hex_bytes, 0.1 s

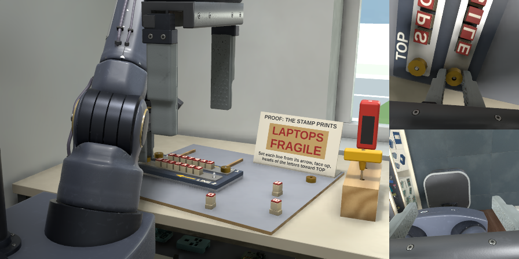R 2 89 449, 0 100 0, -43 0 -90, 110. L -124 379 1257, 0 100 0, -40 0 -92, 23. Base. Camera 427, 0 24 97, 100 -1 0

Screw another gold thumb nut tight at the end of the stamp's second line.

8008008008008008000007FF7FF8007F6816AC0E29800800800
